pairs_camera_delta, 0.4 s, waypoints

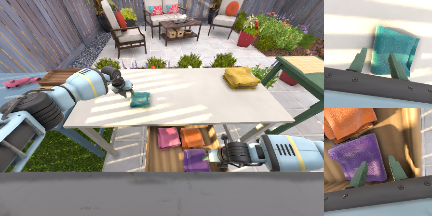R 255 272 592, -16 49 86, 99 10 13, 48. L -217 -86 735, 17 38 91, 98 -16 -11, 50. Base. Head 0 52. Camera 1361, 0 -62 -78

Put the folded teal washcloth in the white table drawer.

R: position x=+7 y=-43 z=-54 rotation rx=-1.7 ry=-0.6 rz=-2.2 | L: position x=+0 y=+0 z=+0 rotation rx=+0.0 ry=-0.1 rz=-0.2 | head pan=+0.1 tilt=+0.0
